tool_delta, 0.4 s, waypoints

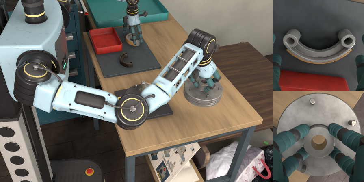R 257 681 857, 24 93 28, 76 0 -65, 23, tips 18 -19 130, 19 20 131, -19 20 130, -19 -19 130. L -6 840 1454, 2 100 1, 46 0 -89, 112, tips 19 66 131, 19 -66 131, -19 -66 131, -19 66 131. Base. Camera 887, 1 65 76, 100 -2 0

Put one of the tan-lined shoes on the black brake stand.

R500499497500500500485t499527488i502458471m502461476r502536479 L498500512500498500500i500500500m500500500r500501500 B500500500
